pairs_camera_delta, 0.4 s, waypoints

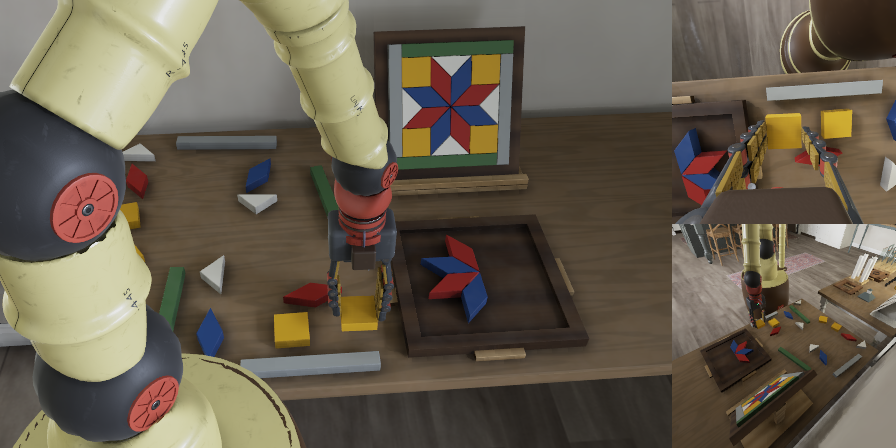R 35 123 1011, 0 72 69, -100 4 -4, 54. Base. Camera 870, 0 -72 -70

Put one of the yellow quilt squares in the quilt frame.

position x=+108 y=-17 z=+16 rotation rx=-0.1 ry=-0.8 rz=-0.6 grip=-6 | base forward=+0 left=+0 turn_left=+0.0
